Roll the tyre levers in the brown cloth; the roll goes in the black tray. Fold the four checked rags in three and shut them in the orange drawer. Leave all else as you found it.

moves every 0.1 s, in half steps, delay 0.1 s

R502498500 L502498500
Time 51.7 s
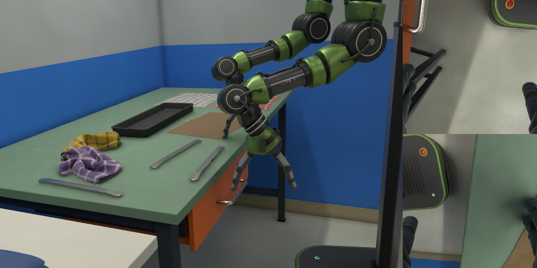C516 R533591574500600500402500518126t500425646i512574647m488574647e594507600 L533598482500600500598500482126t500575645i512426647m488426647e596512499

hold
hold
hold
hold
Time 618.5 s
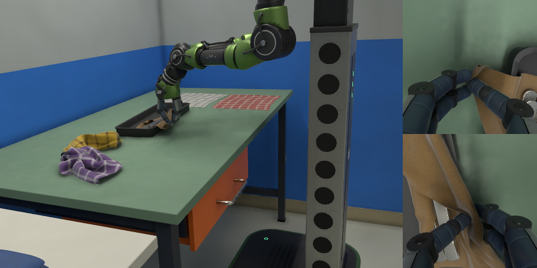C516 R465582631500600500592500461000t500494646i512507648m488507648e565511640 L467582594500600500407500537000t500506645i512494647m488496647e549512534

R506500508 L511522506
R507502510 L514528507
R507502510 L514528507
R509502509 L513524505
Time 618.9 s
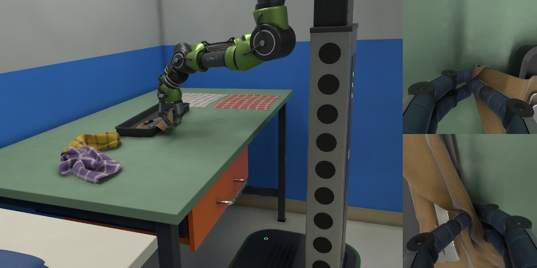C516 R465582632500600500592500462000t500494646i512507648m488507648e565511640 L468586595500600500407500537000t500506645i512494647m488496647e549512534

L511518504
hold
hold
hold
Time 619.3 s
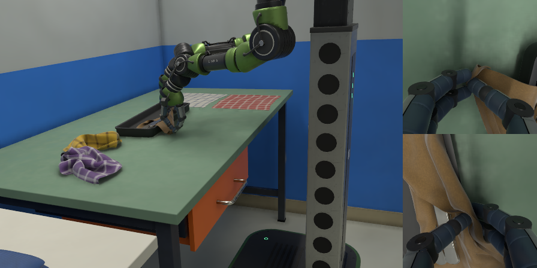C516 R465582633500600500592500462000t500494646i512507648m488507648e566511640 L469588596500600501407500537000t500506645i512494647m488496647e549512533

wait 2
R505498502i500486493m500486493 L505498497m500512494
R510494502t500508495i500493496m500493496 L507494497t500494496i500506497m500504497
R513486500t500494498i500505498m500505498 L511486495t500508499i500492499m500490499
R516476501t500485500i500512499m500512499 L513478494t500517500i500484499m500486499
R515466508t500484501i500513500m500513500 L509468496t500518501i500483500m500481501
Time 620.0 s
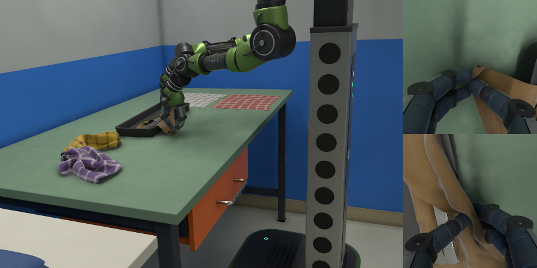C516 R466582633500600500592500462000t500493645i512508647m488508647e567512640 L470588595500600501407500537000t500508645i512492647m488494646e549512533

R513460518t500489501m500509500 L504460503i500489501m500487501
R509462533t500496500i500504500 L494458510t500504500
R504466542i500501500 L484460517i500499500m500498500
R502470550t500501500 L477462522
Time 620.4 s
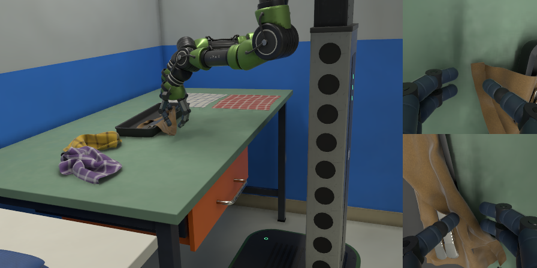C516 R468576636500600500592500461025t500478646i512520646m488520646e570512641 L471582595500600500407500537030t500525645i512477647m488477647e550512532

R499474554 L473464524
R497480555 L470470525
R495486551 L464478528
R493494550 L459486530
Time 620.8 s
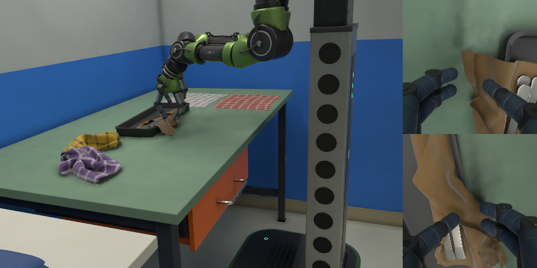C516 R468572644500600499592500461024t500479646i512520646m488520646e570512642 L466577599500600500407500537030t500524645i512477647m488477647e547512535

R489498547 L455492532
R488502545 L454496533
R488504545 L454500533
R490506544 L454500533
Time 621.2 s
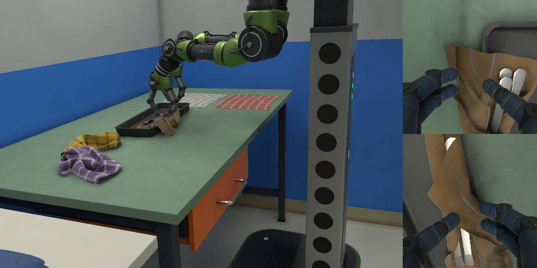C516 R466571652500600500592500461024t500479646i512520646m488520646e569512644 L459575604501600500407500537030t500524645i512477647m488477647e540513541

R489504543 L454498533
R489504543 L454498533
R489504543 L454498533
R488504545 L454500533
